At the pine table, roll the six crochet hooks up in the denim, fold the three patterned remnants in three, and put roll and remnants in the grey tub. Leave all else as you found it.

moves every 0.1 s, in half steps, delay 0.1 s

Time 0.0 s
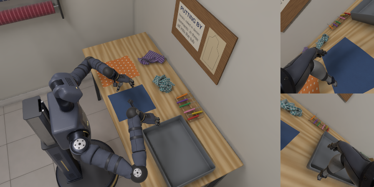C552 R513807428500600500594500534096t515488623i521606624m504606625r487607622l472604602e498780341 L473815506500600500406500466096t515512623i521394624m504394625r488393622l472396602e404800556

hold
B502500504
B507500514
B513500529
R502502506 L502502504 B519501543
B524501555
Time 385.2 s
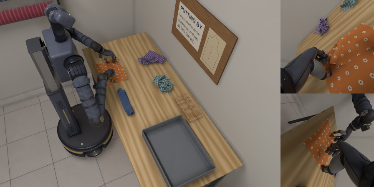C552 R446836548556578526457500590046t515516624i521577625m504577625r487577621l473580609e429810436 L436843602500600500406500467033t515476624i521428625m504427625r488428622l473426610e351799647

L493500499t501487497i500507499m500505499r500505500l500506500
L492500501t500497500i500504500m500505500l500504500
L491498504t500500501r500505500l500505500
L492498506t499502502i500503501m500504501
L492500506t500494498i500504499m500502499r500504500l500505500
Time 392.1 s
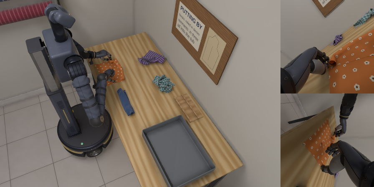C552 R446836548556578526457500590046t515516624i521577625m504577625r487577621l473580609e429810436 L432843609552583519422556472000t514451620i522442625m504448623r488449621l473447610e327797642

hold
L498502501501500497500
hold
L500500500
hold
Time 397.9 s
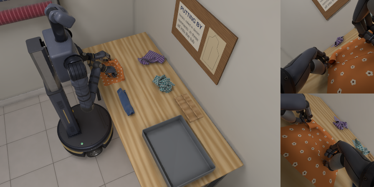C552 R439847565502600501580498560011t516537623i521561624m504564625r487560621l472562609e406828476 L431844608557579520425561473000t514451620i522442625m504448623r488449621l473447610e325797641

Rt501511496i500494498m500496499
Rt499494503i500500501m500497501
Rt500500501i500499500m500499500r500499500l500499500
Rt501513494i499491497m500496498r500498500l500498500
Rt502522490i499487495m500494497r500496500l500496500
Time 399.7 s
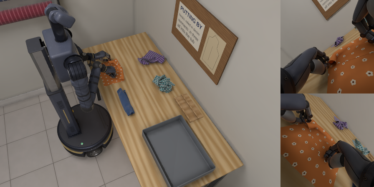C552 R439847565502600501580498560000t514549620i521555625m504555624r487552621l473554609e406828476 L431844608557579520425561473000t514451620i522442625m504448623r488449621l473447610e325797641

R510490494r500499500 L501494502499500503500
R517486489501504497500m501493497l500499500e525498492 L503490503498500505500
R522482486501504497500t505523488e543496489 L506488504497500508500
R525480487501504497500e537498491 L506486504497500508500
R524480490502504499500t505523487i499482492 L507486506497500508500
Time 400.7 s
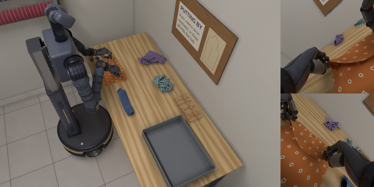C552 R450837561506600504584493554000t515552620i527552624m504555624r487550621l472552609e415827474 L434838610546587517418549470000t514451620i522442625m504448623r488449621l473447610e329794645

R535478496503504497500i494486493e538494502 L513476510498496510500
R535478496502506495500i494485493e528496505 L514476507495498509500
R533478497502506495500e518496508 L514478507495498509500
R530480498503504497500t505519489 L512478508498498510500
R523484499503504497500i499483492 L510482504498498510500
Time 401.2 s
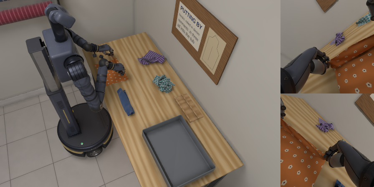C552 R460831560510599506586488550000t513552619i520554625m504557625r488550621l472552609e423826475 L437831612537592515415540467000t514451620i522442625m504448623r488449621l473447610e335793648

R517492495502506495500 L508488503497498508500
R510496494503506492500 L503494503498498505500
R500504494507504486500 L498504501501498497500
R492512492511502480500m501489495 L492512497506498489500e486504493
R489522489512502476500 L486520493506500484500
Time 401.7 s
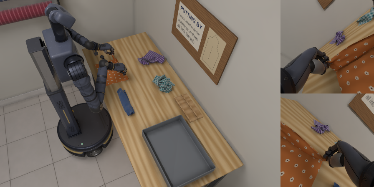C552 R463830559519598510586479546000t514552619i522554625m504558626r488550621l472552609e422826473 L438831613536592515415538465000t514451620i522442625m504448623r488449621l473447610e337794649

R486528488512504476500 L486526493506500482500
R484530487512504478500 L486530493506500484500
R483530490512502478500 L484530492506500484500
R483528490512502476500 L484526494506498484500
R485526489512502476500 L484526494506500484500
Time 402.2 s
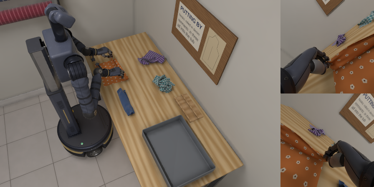C552 R460837557540590520580456540000t514552619i522554625m504558626r488550621l472552609e413825460 L435837611549585520422553468000t514451620i522442625m504448623r488449621l473447610e330796644

R485528489512502476500e478492468 L484526494507500486500
R483528490510502478500e483492475 L484524492505500487500
R485522491509502481500 L487520495504500488500
R491514493507502486500 L492514497503500492500
R495508498 L495508498
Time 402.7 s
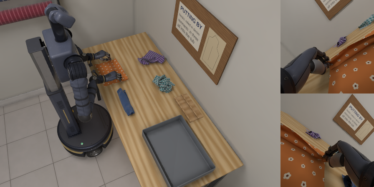C552 R456843555557578527570437533000t514552619i522554625m504558626r488550621l472552609e406823452 L431843609559577524429564471000t514451620i522442625m504448623r488449621l473447610e325798640

hold
hold
R501500497
hold
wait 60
R505492502499500503500 L506492504499500503500
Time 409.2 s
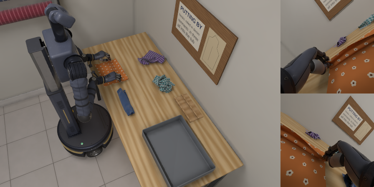C552 R455844554558577528569436533000t514552619i522554625m504557626r488550621l472552609e406822452 L431844609559577525429564471000t514451620i522442625m504448623r488449621l473447610e325799639

R510484504498500505500 L511484506498500505500
R516476506496500510500 L516476508496500510500
R521472509493500514500 L520470511495500513500
R524468512493500514500 L522468512493500514500
R526470511493500514500 L524470512493500514500
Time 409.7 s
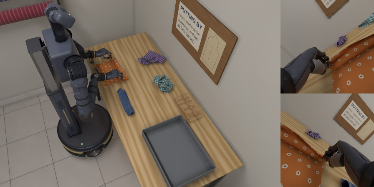C552 R459838556551582525574443535000t514552619i522554625m504558626r488550621l472552609e408824454 L434839611553582522424557469000t514451620i522442625m504448623r488449621l473447610e327797642

R529468512495500513500 L527468513495500513500
R532468515495500513500 L530468515495500513500
R535468516494500511500 L533468517495500513500
R532472515494500511500 L533470517496500512500e543492519
R526478511494500511500 L527478513496500510500
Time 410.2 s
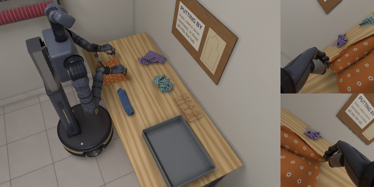C552 R467830560541589520580454538000t514552619i522554625m504558626r488550621l472552609e414826464 L442831614542589517418545466000t514451620i522442625m504448623r488449621l473447610e335796646

R518486506497502508500 L516488508497500508500
R500504500502502495500 L500504500503500497500m501506497
R486522493506500484500 L485520495506500484500
R477532486510500478500e473494451 L476532488508500477500
R474538485510500478500 L473538487510500476500
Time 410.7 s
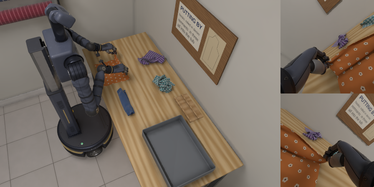C552 R468831560544588521579452537000t514552619i522554625m504558626r488550621l472552609e416826466 L443831615545588518419548467000t514451620i522442625m505448623r488449621l473447610e337796647

R475540487510500478500 L476540488509500479500
R478538490510500478500 L479538491509500479500
R478538490510500478500 L479536491509500479500
R480536489509500479500 L479534491509500479500
R484530492506500484500 L484528492506500482500
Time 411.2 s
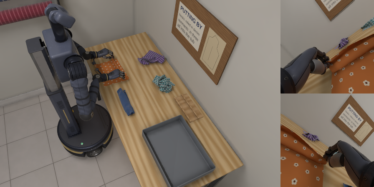C552 R462841558560575528568434532000t514552619i522554625m504558626r488550621l472552609e408824456 L438841612561575525430566472000t514451620i522442625m505448623r488449621l473447610e328800640

R487522495506498489500 L489522494504500488500
hold
R497504499
hold
hold
R505488502498500505500 L503488503500500504500
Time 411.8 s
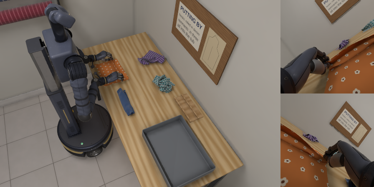C552 R460844557565570531563428530000t514552619i522554625m504558626r488550621l472552609e406823453 L436844611566570527436572473000t514451620i522442625m505448623r488449621l473447610e325802636

R513476505496500510500 L511476506496498510500e511488517
R521460509492500516500 L519460509492498518500e520484526
R529450512489500520500 L524450512492500523500e524482531
R531448513488500522500 L526446515490500524500e531480533
R531448513488500524500e543510545 L528448514490500524500i498519492e540482533
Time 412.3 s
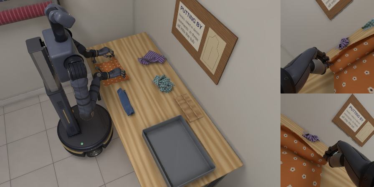C552 R465835559555580526572440534000t514552619i522554625m504558626r488550621l472552609e408824457 L440835613556580523426560469000t514451620i522441625m505448623r488449621l473447610e329799641

R532448515488500522500 L530450514490500524500
R533450517490500522500 L532450515490500522500
R535450516491500519500 L533450517491500521500
R535450516490498517500e557496563 L533452517492500518500
R537452515490500517500e580484556 L535452516492500518500m500506497
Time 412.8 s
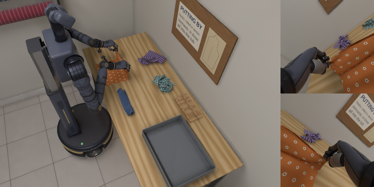C552 R473822563537591518582459540000t514553619i522554625m504558626r488550621l472552609e420826472 L448822617538591516416541465000t515450620i523441625m505448623r488449621l473447610e342795649

R537454517492500518500e598470548 L537454517492500518500
R539456516492500518500e602460542 L540456518492500518500
R540458518492500516500e597454540 L541458520492500518500
R543460519492500516500e582454540 L541458520494500516500
R543462519493500514500e575448534 L541460520493500514500
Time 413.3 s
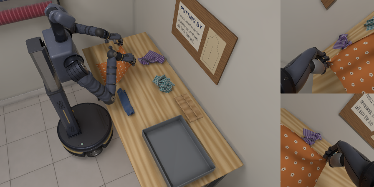C552 R483810568522597511587476543000t514553619i522554625m504558626r488550621l472552609e444818486 L458810622522597509410524463000t515450620i523441625m504448623r488449621l473447610e359792652

R543462519493500514500e575442525 L543462521493500514500
R544466518495502513500e563446526 L543466521495500513500
R539474516496502510500e540460524 L537474517496500510500
R527482513497500508500e528470514 L527482513497500508500
R514490507e517482504 L512490508
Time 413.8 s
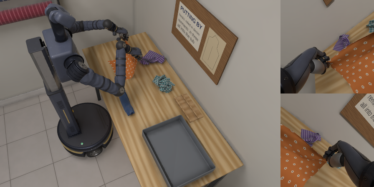C552 R493802572510599505589489543000t514553619i522554625m504558626r488550621l472552609e461805494 L468802626510599504408511462000t515449620i523441625m504448623r488449621l473447610e375788653

hold
hold
hold
hold
hold
R491498493498500501500 L490498496
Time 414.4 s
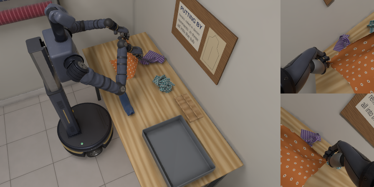C552 R495801573509599505590490543000t514553619i522554625m504558626r488550621l472552609e463802494 L469801627509600504408510462000t515449620i523441625m504448623r488449621l473447610e377787653

R480498489497500503500 L478496490499500503500
R467496483498500505500 L468496485498500505500
R459496480497500508500 L460496482497500508500
R459498480497500508500e504498494 L457498481497500508500
R460498482495500509500e514488488 L460498482497500508500
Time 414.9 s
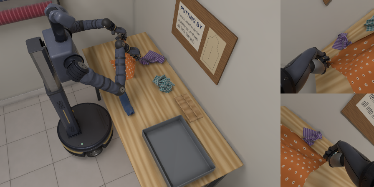C552 R487800569504600503590495544000t514553619i522554625m504558626r488550621l472552609e463803494 L461800623505600502408506462000t515449620i523441625m504448623r488449621l473447610e374787654

R464500481494500507500e509492490 L462500481497500508500
R464504482496500506500e506496489 L464504482497500508500
R464514482498500505500e506498482 L465514484497500508500
R467522483498500505500e503500477 L468522485
R470530485498500505500e494508476 L470530485500500504500
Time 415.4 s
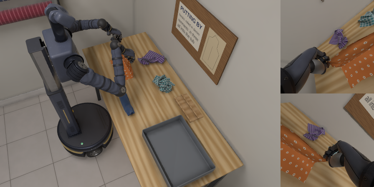C552 R477802565500600500590500544000t514553619i522554625m504558626r488550621l472552609e464802491 L452802619499600500408499462000t515449620i523441625m504448623r488449621l473447610e371787654

R470536485498500505500 L470536485498500505500
R470538485497500503500 L468538485
R470536486497500503500 L469536487497500503500
R470534486 L470534486
R470534485499500503500 L470532486500500504500
